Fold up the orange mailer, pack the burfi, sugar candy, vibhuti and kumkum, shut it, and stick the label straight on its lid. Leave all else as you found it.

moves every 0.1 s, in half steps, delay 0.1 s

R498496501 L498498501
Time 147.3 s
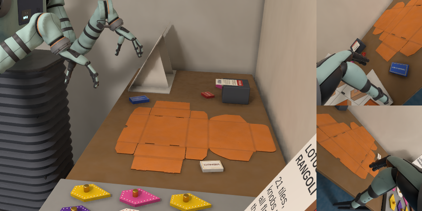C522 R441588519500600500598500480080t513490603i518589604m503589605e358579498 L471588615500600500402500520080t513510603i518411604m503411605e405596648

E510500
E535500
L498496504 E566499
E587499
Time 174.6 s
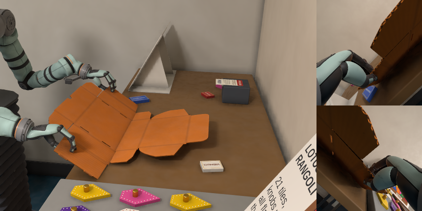C522 R439621469559581496581441495002t511538602i519553607m504552603e328624452 L456618583558580486422559519000t514469603i517458604m503457604e355624632

R486548502t499503498i500496499m500501500 L490532499t500500499i501498500m500499500
R490550501t499497499i500501498m500506500 L490542499500500502500t500497499i500500499m500501499
R494552501t501486501i499506498m501513501 L494546499t500497499i500500499m500500499
R496544501t501489501i499500498m501508502 L498546498t500500499i500493500m500493500
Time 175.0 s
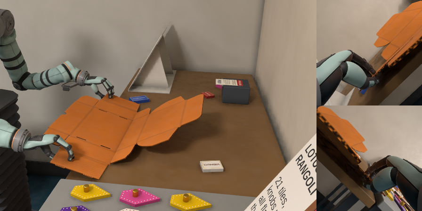C522 R436630470560580496580440495013t510533603i519559607m503558604e322625455 L453626584558581486422559519008t514476605i517455604m503454605e350624631

R498522500t502484501i499502498m501511501 L498544498t500504499i500485501m500487500
R490504501t502485500i499502498m500506500 L496532501t499498499i500489501m501490500
R470496504t503480500i499509499m500509500 L496514501t499505499i500489500m501489500
R462496505t501488500i500511500m500509500 L486502502t499503500i500496500m500495500
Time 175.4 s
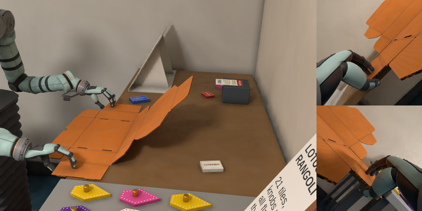C522 R436636470559581496581441495038t512516604i518563604m504571605e320625457 L453635583557581486421559519023t513479604i517443605m503443604e346625629

R478498503t500495500i500508501m500506500 L470500504t500509501i500492501m500490501e477496509
Rt499501501m500501500 L466498505t500513501i500489501m500489501
Rm500497500 Li500489500
Rm500496500 L496498501m500495500
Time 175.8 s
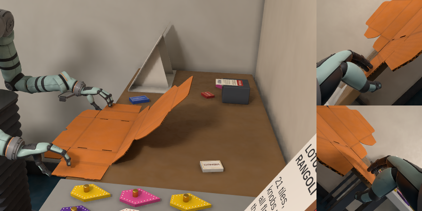C522 R431636470559581496581441495058t513505604i517573605m504578605e315625458 L448636584557581486421559519041t513487605i518434606m504432605e342625631

Rm500496500
hold
hold
R457496512 L499458504502504502500
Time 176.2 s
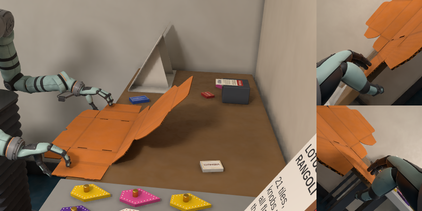C522 R431636470559581496581441495055t512506605i517573605m504574605e315625458 L448636584557581486421559519054t513494605i518427605m504427605e341625631

R419494526t500499500i500499501 L501422504505508503500t500501500
R411494541500496500500t500500499m500499500e416482520 L502424498507518505500
R425496553500490502500e433480512 L508442489510526511500t500502500i500498500m500498500
R462498570501480504500 L516460473512530512500
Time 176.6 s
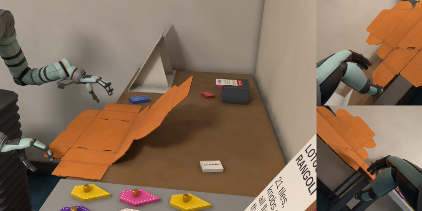C522 R415635477558581497581442497054t512506604i517573606m504573605e302622461 L448623584553584484422555529055t513495605i518427605m504427605e349621639

R496498587501470504500 L521474461514530512500t500503500i500497500m500497500
R512500595501466506500 L524486456514530512500m500497500
R516498595501464506500t500500501 L523494452512532512500t500503500i500497500m500497500
R516498595499466506500 L521498452512532514500t500503500m500497500
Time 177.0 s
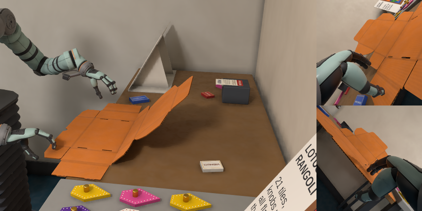C522 R415636496555583509582445514054t512506604i517572606m504573605e303622460 L453619575541590483426543552061t513497605i518424605m504424605e369611647

R521498590499470504500 L521498452512532514500t500503500i500497500m500497500
R548496566500480502500t500501500 L521498452512530512500t500503500
R570494536 L523498452512530512500t500503500i500497500m500497500
R549494515 L523500452512532512500
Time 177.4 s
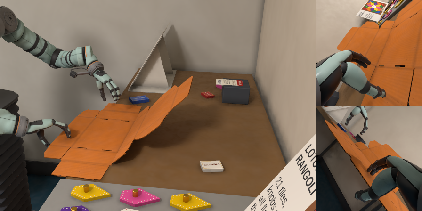C522 R423636513550585517580447529053t512506605i517572606m504573605e320626458 L458619565528595484437530571068t513501605i518421605m504421605e386602646

R517494504 L523498450512532512500t500503500i500497500m500497500
L521498449512530512500
L519498451512530512500t500503500i500497500m500497500
L519502451512530512500m500497500
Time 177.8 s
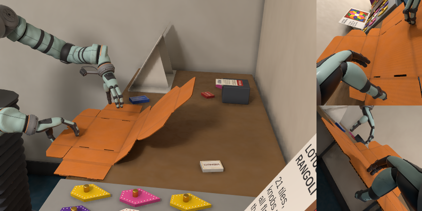C522 R427635514550585518580447529053t513507605i517572606m504573605e327627460 L463620554515598489453517587075t513505605i518417605m504417605e401594638

L521506450512530512500i500498500
L519510451512530512500
L513514450512528510500
L510524442509522507500
